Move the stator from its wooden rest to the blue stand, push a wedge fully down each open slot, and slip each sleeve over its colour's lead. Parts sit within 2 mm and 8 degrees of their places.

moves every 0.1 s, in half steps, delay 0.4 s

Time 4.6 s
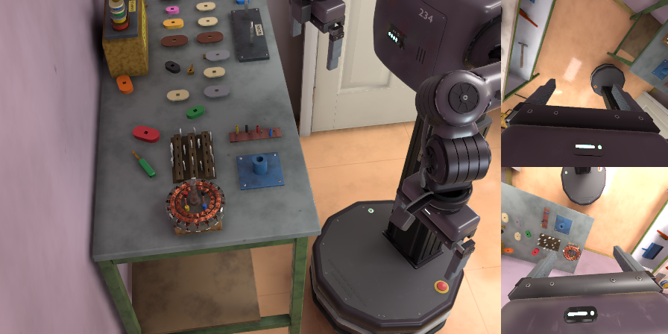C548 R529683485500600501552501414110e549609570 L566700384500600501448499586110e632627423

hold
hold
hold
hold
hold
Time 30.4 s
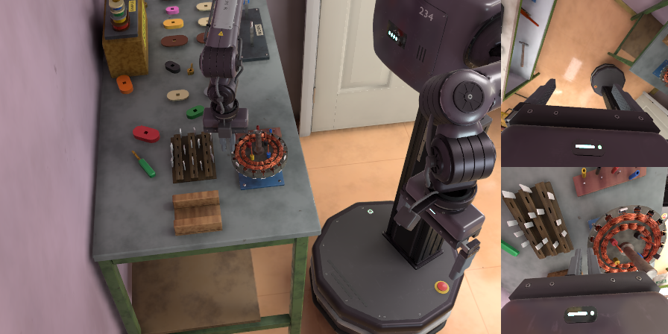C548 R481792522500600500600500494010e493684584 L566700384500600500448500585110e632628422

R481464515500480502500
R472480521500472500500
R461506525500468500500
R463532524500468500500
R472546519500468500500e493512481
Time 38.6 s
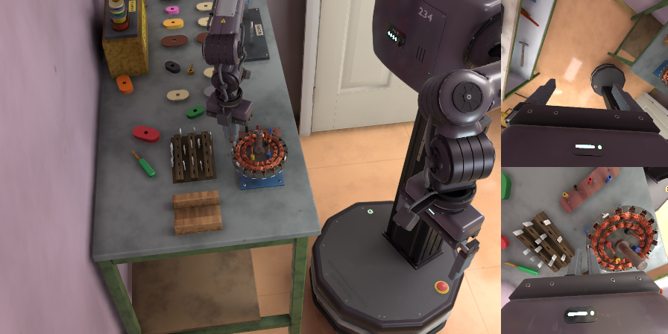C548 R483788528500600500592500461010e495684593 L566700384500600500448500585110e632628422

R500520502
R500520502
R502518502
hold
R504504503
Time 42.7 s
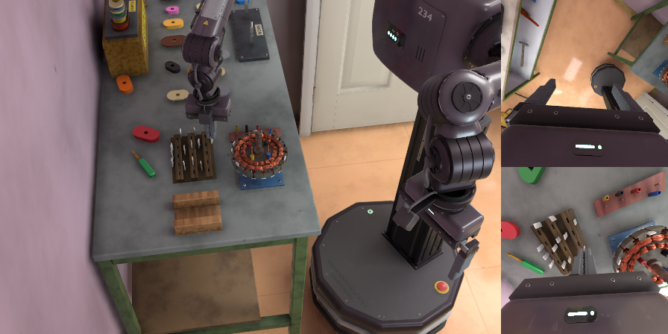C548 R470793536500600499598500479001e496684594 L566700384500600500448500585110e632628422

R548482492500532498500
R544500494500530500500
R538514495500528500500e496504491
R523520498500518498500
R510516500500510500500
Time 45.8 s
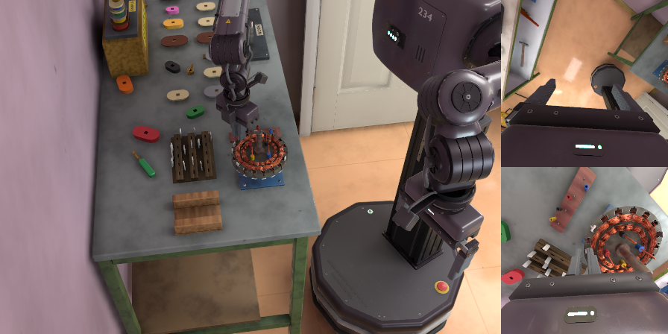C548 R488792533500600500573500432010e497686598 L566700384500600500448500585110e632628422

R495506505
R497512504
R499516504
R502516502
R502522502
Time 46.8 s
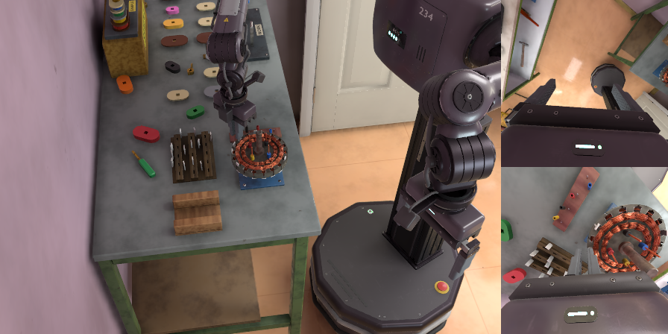C548 R486792534500600500573500432010e498686598 L566700384500600500448500585110e632628422

R492470497500484502500e498480500
R483466493500474502500
R472476487500468500500
R464490483500464500500
R459498480500464500500
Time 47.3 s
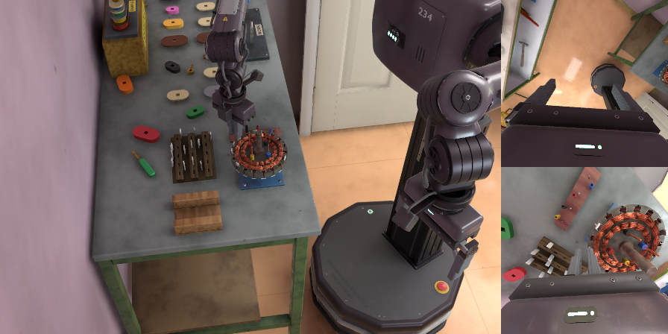C548 R486790534500600500575500434010e498686599 L566700384500600500448500585110e632628422

R459506480500464500500
R463514481500464500500
R464522483500464500500
R466526484500464502500
R470528484500464502500e492504456
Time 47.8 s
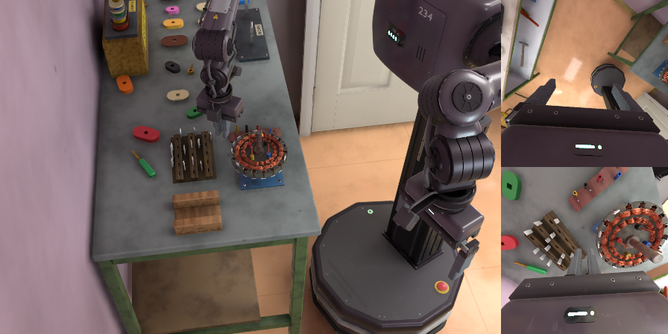C548 R475787529500600500594500465010e495683592 L566700384500600500448500585110e632628422

R470530486500464502500
R470530486498466500500
R479532490500468500500
R487532496500470502500
R494526499500480502500
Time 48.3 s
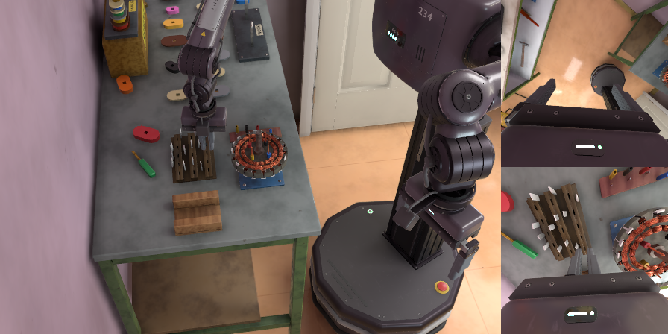C548 R466794525500600500600500496010e493684583 L566700384500600500448500585110e632627422

R498518500500490500500
R502510502500496500500
hold
hold
hold
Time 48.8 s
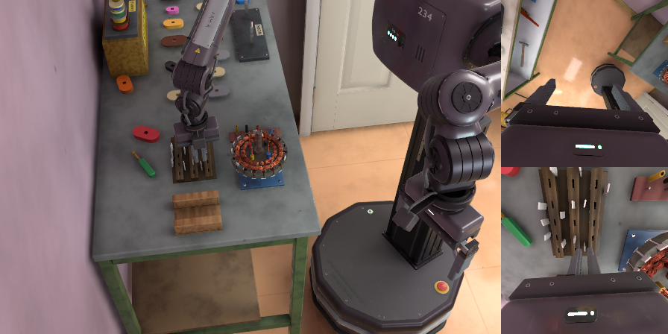C548 R462802522500600500598500522010e492688575 L566700384500600500448500585110e632627422

R502504502
R502512502
R502514502
R502510500
R502506502
hold
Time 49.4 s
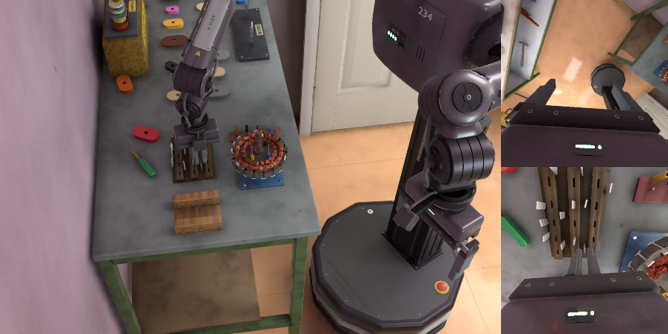C548 R462804522500600500597500523010e492689574 L566700384500600500448500585110e632627422

R502498502
R502498502500498500490
hold
R502498500
R502498500
R502496502
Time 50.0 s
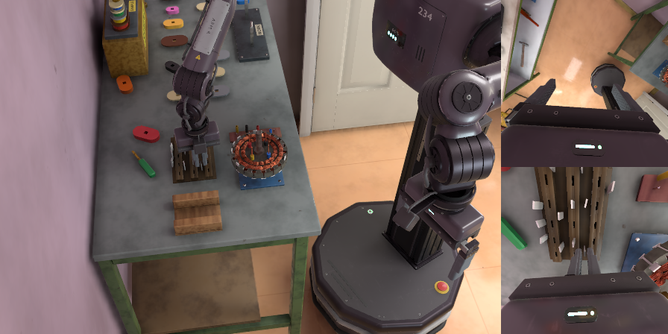C548 R462806522500600500597500523010e492691573 L566700384500600500448500585110e632627422

R502484502
R502472502
R502468502498488500500
R504468503500474500500
R504468503500466500500e499470496
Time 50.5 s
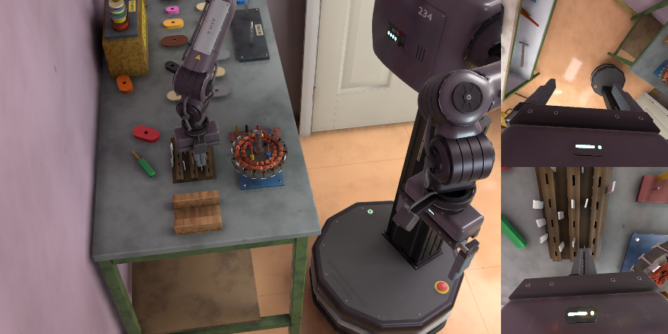C548 R462806522500600500597500524001e492690573 L566700384500600500448500585110e632627422

R506466503500464500500e496470497
R509466504500464500500e501480506
R515470509500464500500e499490518
R519474509500464500500e501492518
R524476512500466500500
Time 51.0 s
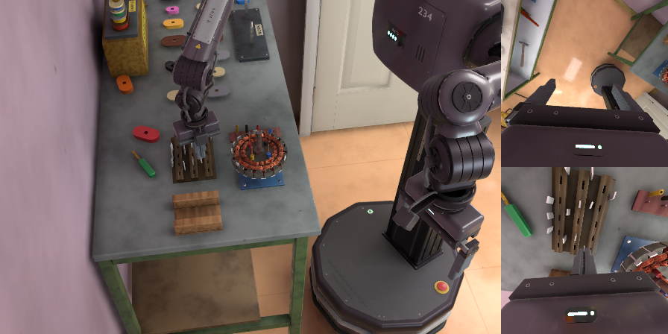C548 R462798523500600500592500540001e492684576 L566700384500600500448500585110e632628422

R524478512500464500500
R526480513500464500500
R528480513500464500500e504498521
R528480513500464500500e505502519
R526482513500466500500
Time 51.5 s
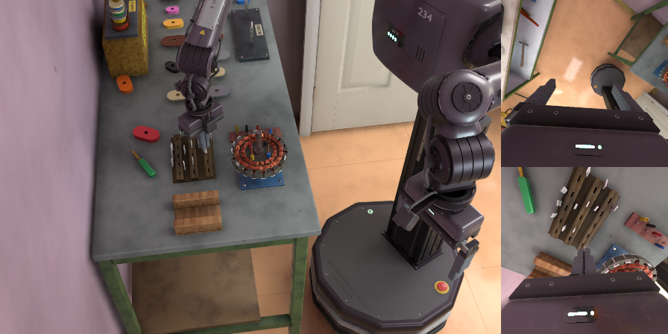C548 R467789525500600500570500571001e493678582 L566700384500600500448500585110e632628422

R526482513500466500500
R528482513500464500500
R530484514500464500500
R530486514500464500500
R530492514500464500500e505508517
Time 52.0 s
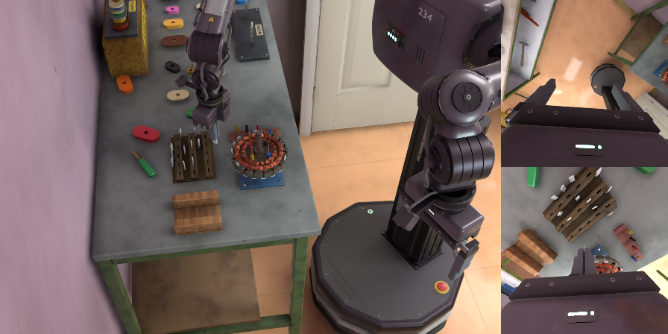C548 R474784528500600500541500591001e495676589 L566700384500600500448500585110e632628422

R530494514500464500500
R532498516500464498500
R532500516500466500500e505512515
R532500514500466500500e506514521
R532502514500464500500
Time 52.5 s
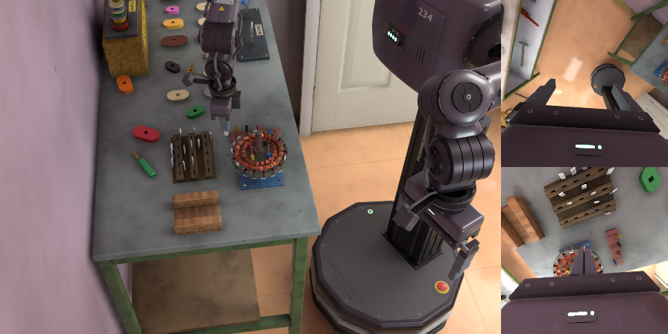C548 R482781531500600500507500600001e497676595 L566700384500600500448500585110e632628422

R530506514500464500500
R525512511500468500500
R519518509500472500500
R511518506500480500500
R506512503500488500500
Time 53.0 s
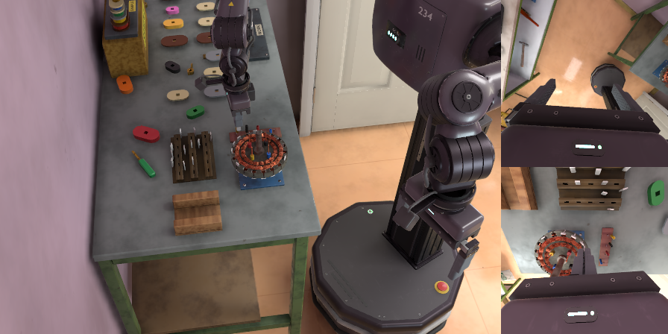C548 R489781535500600500476500597001e498677600 L566700384500600500448500585110e632627422

R504506501
hold
hold
hold
R500504502
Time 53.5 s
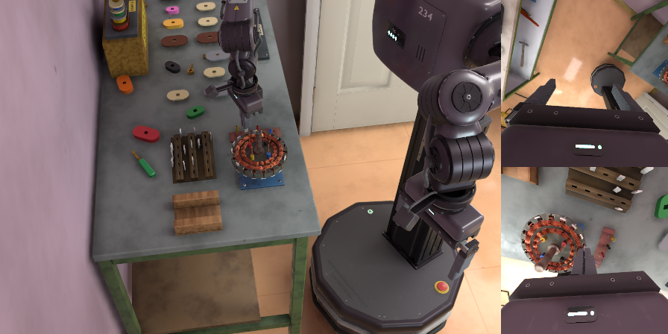C548 R493785536500600500454500589001e498679600 L566700384500600500448500585110e632627422

R500508502498498500500
R500510502e498518500
R502512502e500520502
R504514503
R503514505
R503518505
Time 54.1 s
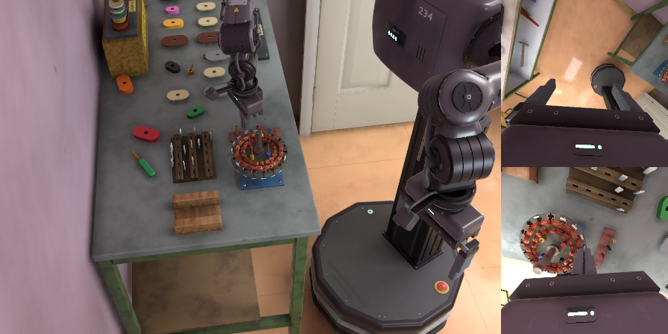C548 R493787536500600499453501588001e498681601 L566700384500600500448500585110e632628422

R503518505
hold
hold
hold
R504506503500500500510
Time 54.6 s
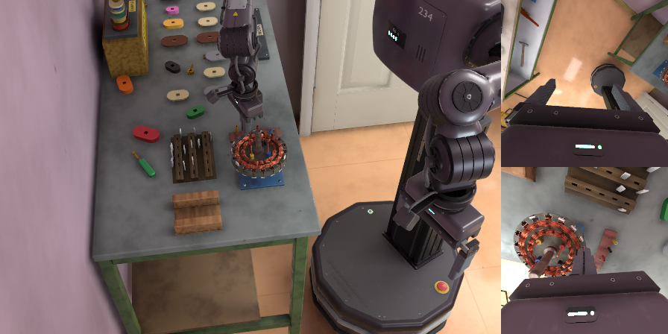C548 R493791537500600499453501588001e498683601 L566700384500600500448500585110e632628422

R504506503500500500509
hold
hold
hold
hold
R502490502
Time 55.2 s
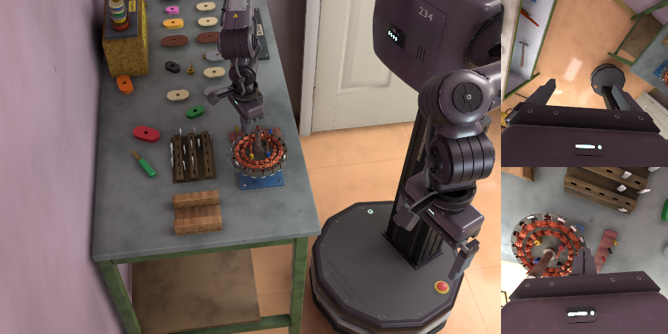C548 R493791537499600499453501588001e498683601 L566700384500600500448500585110e632628422

R502474502
R500472502
R495486507
R494500509
R497510506
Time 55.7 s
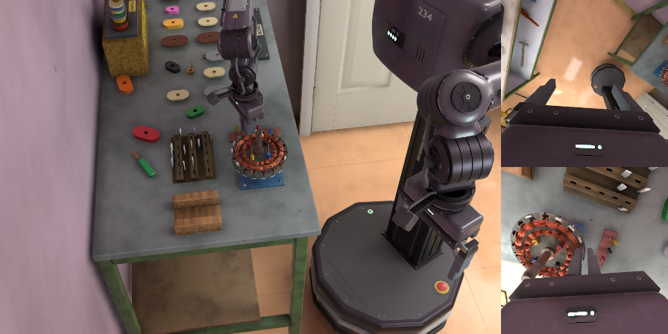C548 R493791537500600499453501588010e499683601 L566700384500600500448500585110e632628422

R502514502
R502516502
R501520504
R501524504
R501522504
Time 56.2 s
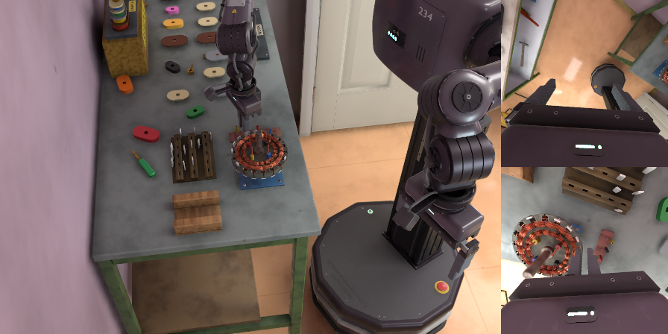C548 R492790538500600499453501588010e499682603 L566700384500600500448500585110e632628422

R501514504
R501502504
R501488504
R499478504502508500500
R497478504502520500500
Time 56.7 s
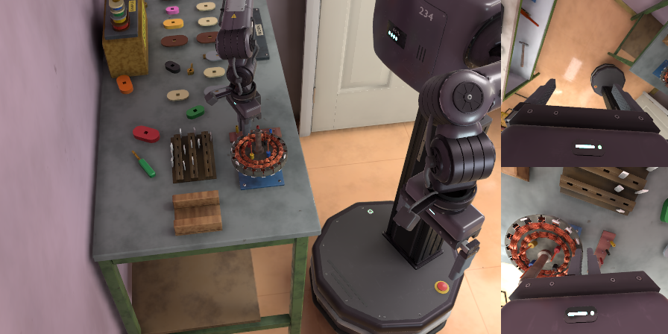C548 R492793539500600499453501588010e499684602 L566700384500600500448500585110e632628422

R495480505500530500500
R493482507500534500500
R488486508500536500500
R484490509500536500500e500494502
R482494509500534500500e498494500
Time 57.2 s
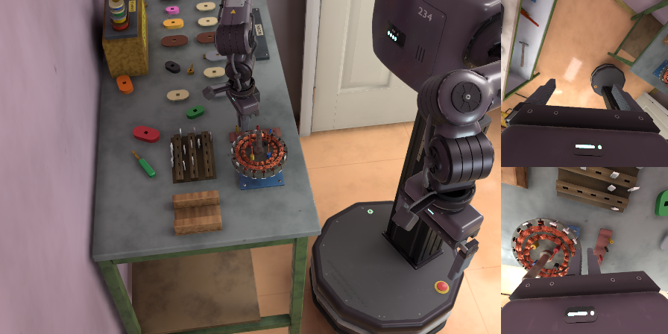C548 R491788539500600500466500594010e500683604 L566700384500600500448500585110e632628422

R480498509500534500500
R482502509500536500500
R484502509500536500500
R482504509500534500500
R482506511500534500500
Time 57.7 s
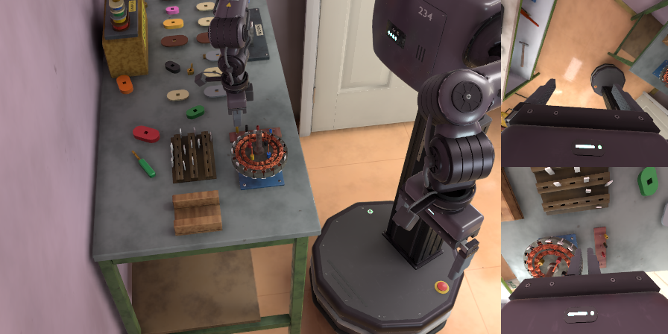C548 R487786541500600500496500600010e501682605 L566700384500600500448500585110e632627422

R484508509500534500500
R484508509500536500500
R484510507500536502500
R486510508500534502500
R486510510500534500500
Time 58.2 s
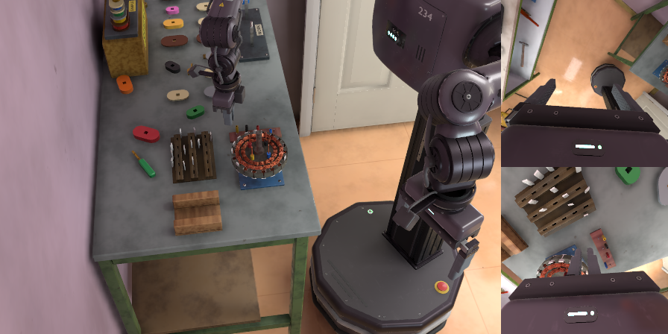C548 R481788544500600500533500594010e501684606 L566700384500600500448500585110e632628422

R486510510500534500500
R484510507500534500500e494502489
R484510507500536500500e494502489
R484510507500536500500e496506491
R486510508500534500500e497508493
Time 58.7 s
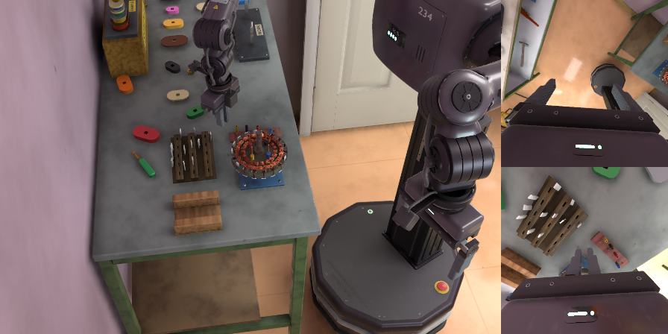C548 R476791546500600500563500578010e501686606 L566700384500600500448500585110e632628422

R486510508500534500500e497506493
R486512510500534500500
R486512508500536500500
R489514506500536500500
R491516506500534500500
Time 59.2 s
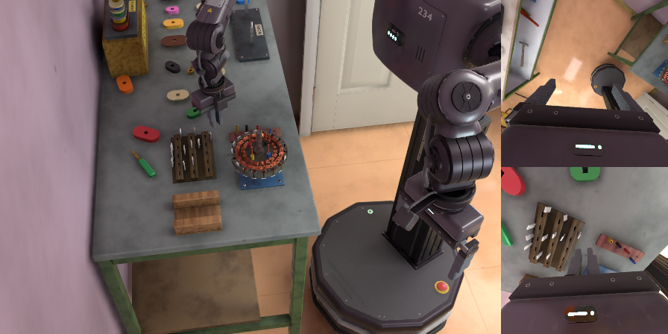C548 R472794548500600500586500552010e501687605 L566700384500600500448500585110e632628422

R491516504500534502500
R495518505500534502500
R497516504500530500500
R500514502500524500500
R500512500500516500500
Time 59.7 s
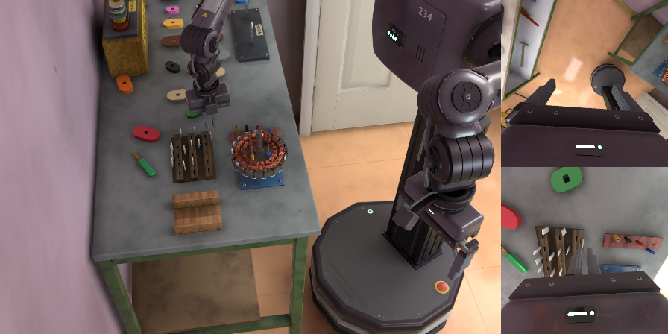C548 R468799549500600500598500520010e500690604 L566700384500600500448500585110e632628422

R502508502
hold
hold
R502498500
hold
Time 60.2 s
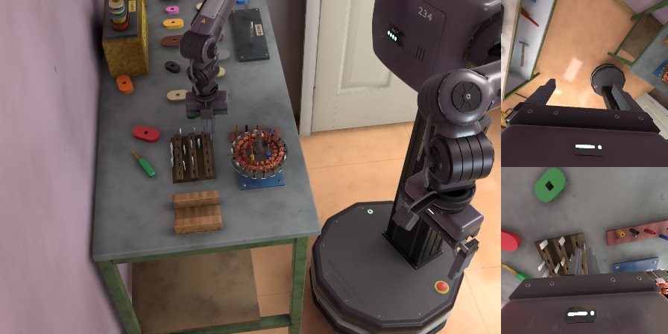C548 R467803550500600500600500501010e500692603 L566700384500600500448500585110e632628422

R502502500
R502510500
R502514500
R502512500
R504508501
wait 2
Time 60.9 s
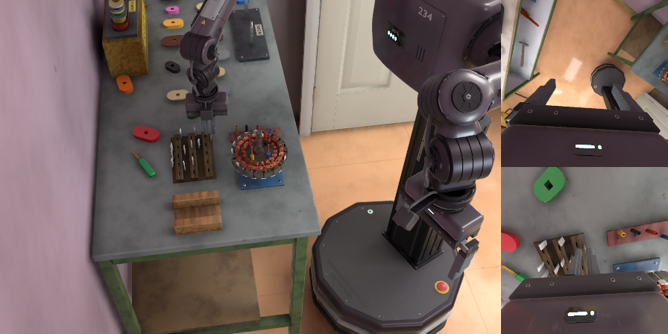C548 R467805550500600500600500501010e500693602 L566700384500600500448500585110e632628422

R500498500500500500490
hold
R502498500
hold
hold
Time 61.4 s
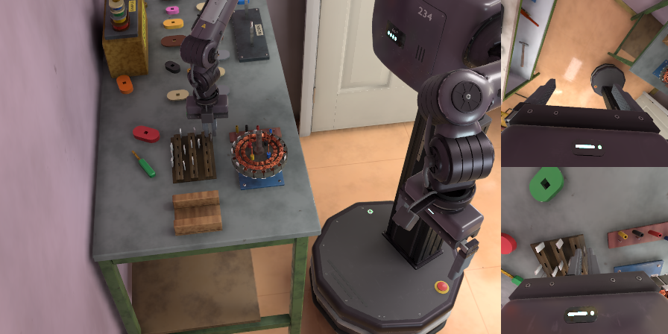C548 R467806550500600500600500501010e500694601 L566700384500600500448500585110e632628422

hold
R502496500
R502486500
R502472500500498502500
R502462500500488502500e499478506
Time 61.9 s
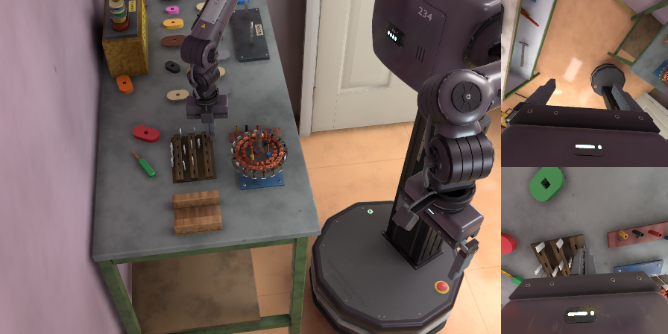C548 R467806550500600500600500501001e500694601 L566700384500600500448500585110e632628422

R504456503500476500500
R508454499500468500500
R517458497500464500500
R528464493500464500500
R536470490500466500500
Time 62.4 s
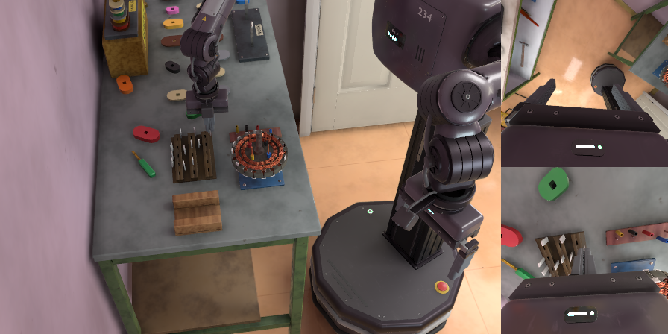C548 R467800550499600500600501507001e500691603 L566700384500600500448500585110e632628422

R539474489500466500500
R541476489500464500500
R541476489500466500500
R541476489500466498500
R541478487500466500500
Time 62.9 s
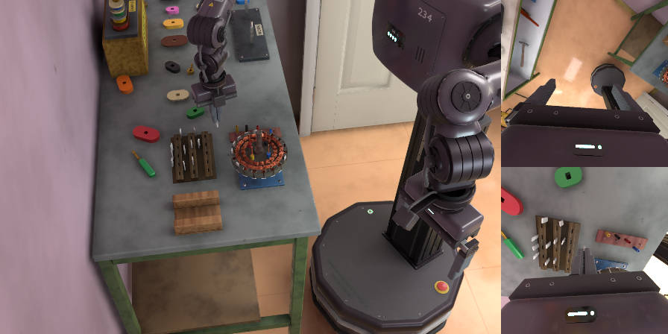C548 R474790548500600500592501540001e502686607 L566700384500600500448500585110e632628422

R543480487500466500500
R545482488500466500500
R545484490500464500500e495488493
R545490488500464500500e494490489
R545496486500466500500
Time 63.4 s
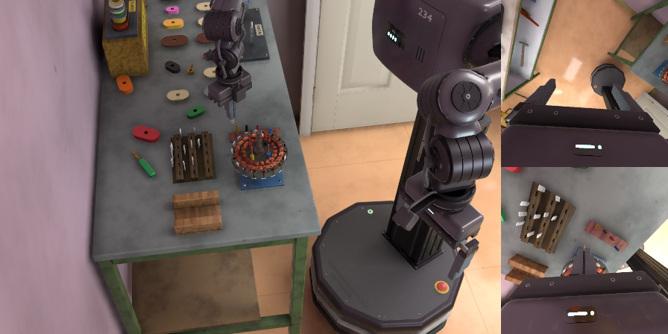C548 R485784544500600499573501568001e503684610 L566700384500600500448500585110e632628422

R547500488500466498500
R545502488500466500500
R539512489500468500500
R532518492500472500500
R519518497500480500500
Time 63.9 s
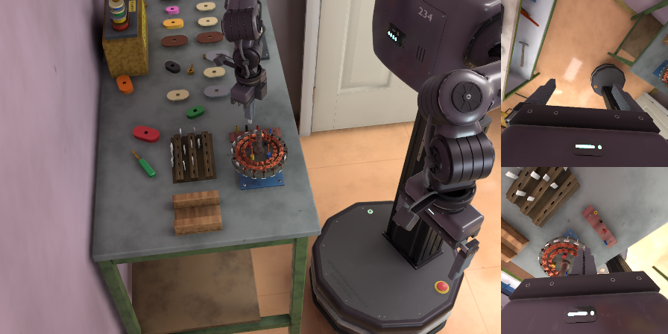C548 R498781540500600500543500590001e502683608 L566700384500600500448500585110e632628422

R508516499500490500500
R504510501500496500500
hold
hold
R502502502
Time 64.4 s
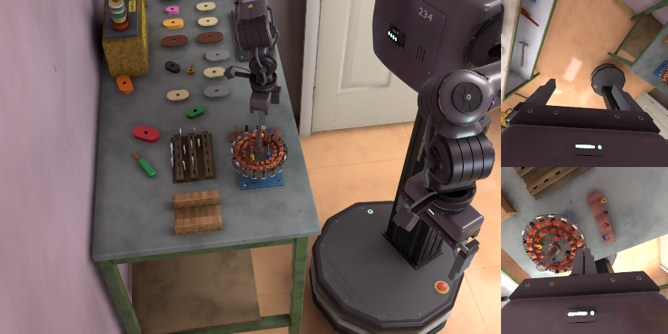C548 R505785538500600500522500598001e501684605 L566700384500600500448500585110e632628422

R502508502
R502512502
R502512502
R504514503
R504516503
R504516503
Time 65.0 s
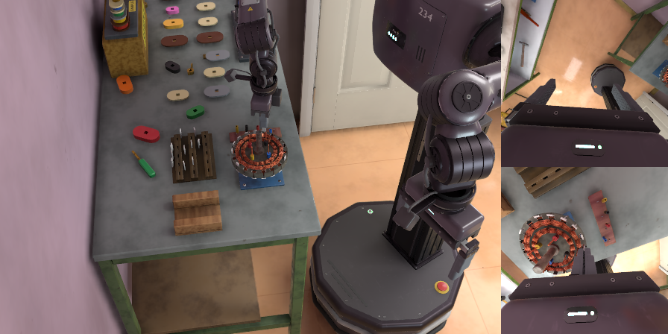C548 R505787538500600500521500598001e500685604 L566700384500600500448500585110e632628422

R504516503
hold
R504508501
hold
hold
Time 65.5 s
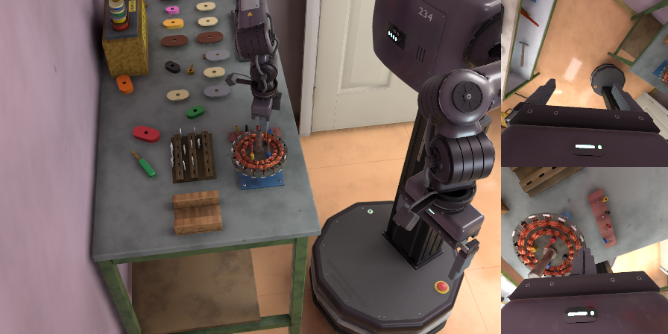C548 R506790538500600500521500598001e500687604 L566700384500600500448500585110e632628422

R504502503498502500510
R504502503498500500509
hold
hold
R502498500
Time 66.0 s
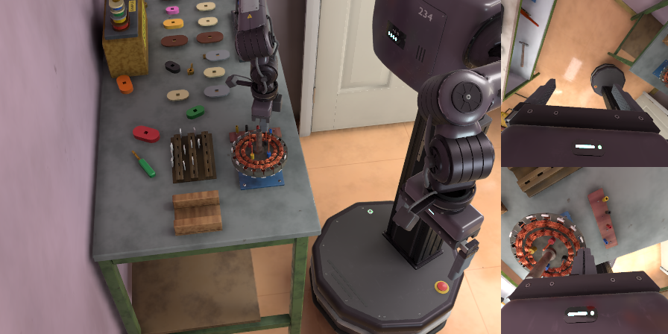C548 R506792538500600500521500598001e500687603 L566700384500600500448500585110e632628422

R502484500
R502474502
R501482508
R500496510
R501504508
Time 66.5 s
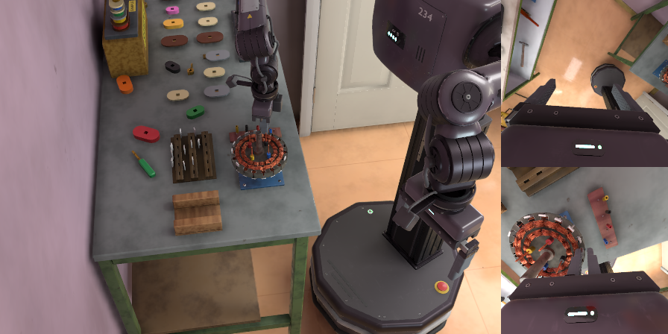C548 R506792539500600499521501598010e500687604 L566700384500600500448500585110e632628422

R501510506
R501514504
R502516502
R503520505
R503520505
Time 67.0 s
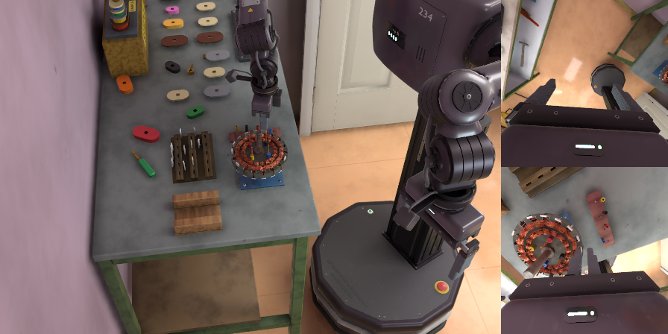C548 R506789540500600499521501598010e501686606 L566700384500600500448500585110e632628422

R501514504
R502508502e494494487
R500494502e497492493
R496480499502504500500
R486470498502514500500
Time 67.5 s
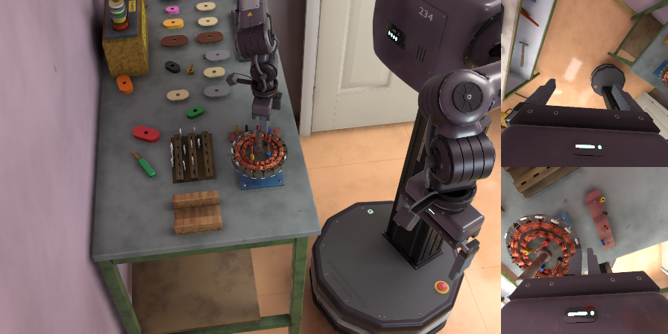C548 R506792541500600499521501598010e501688606 L566700384500600500448500585110e632628422

R473466493500526500500
R457478490500534500500
R448490486500536500500
R444496484500534500500
R442498483500534500500
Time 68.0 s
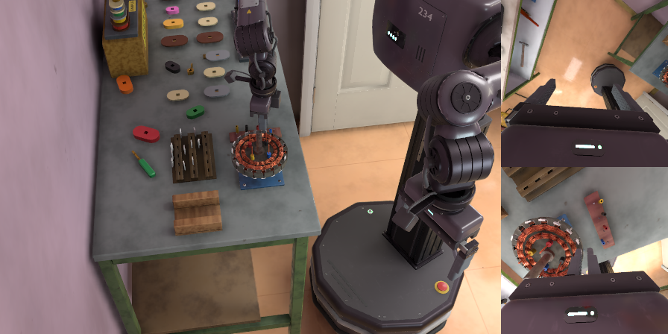C548 R503788540500600500528500596010e501685606 L566700384500600500448500585110e632628422

R444500484500534500500
R446500484500536500500
R444500486500536502500e486498467
R444504486500534502500
R446512484500534500500
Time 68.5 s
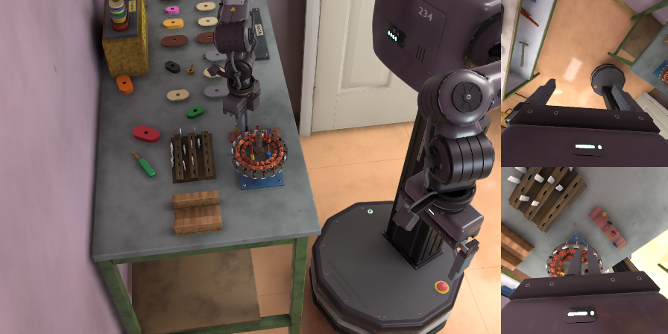C548 R490786536500600500556500583010e499685602 L566700384500600500448500585110e632628422

R450520487500534500500
R450524487500536502500
R450528487500536502500
R452530487498534500500
R455530488498534500500
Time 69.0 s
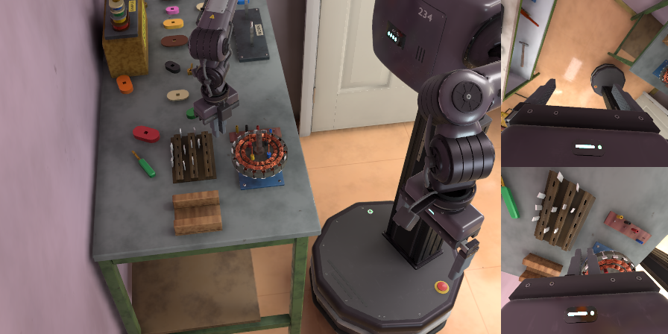C548 R474788531500600500581500559010e496686594 L566700384500600500448500585110e632628422

R463532489500532502500
R475536493500528502500
R488530498500520500500
R496520499500512500500
R500510500
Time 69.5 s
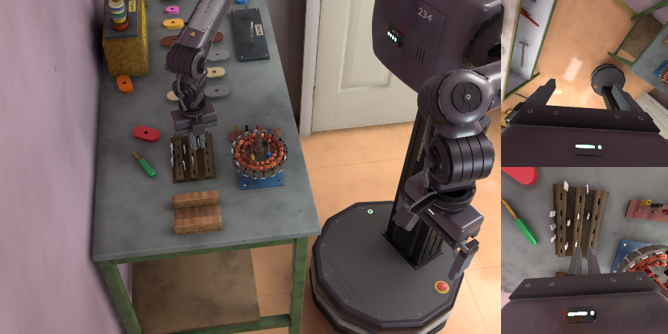C548 R458797527501600499597500525010e494693582 L566700384500600500448500585110e632628422

R502502502
hold
hold
R502506502
R504512503500502502500
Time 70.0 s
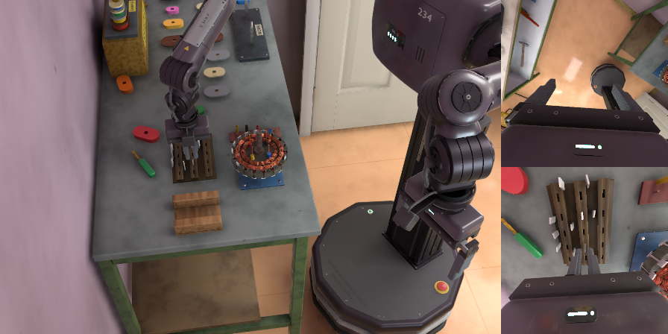C548 R456803526500600500599500512010e494696578 L566700384500600500448500585110e632628422

R504512503
R502510502
hold
hold
R502498502500500500490
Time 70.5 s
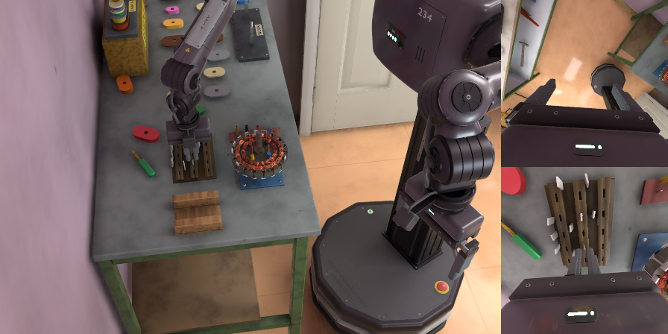C548 R456805526500600500599500511010e494697579 L566700384500600500448500585110e632628422

hold
hold
hold
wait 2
R502496500
R502486500
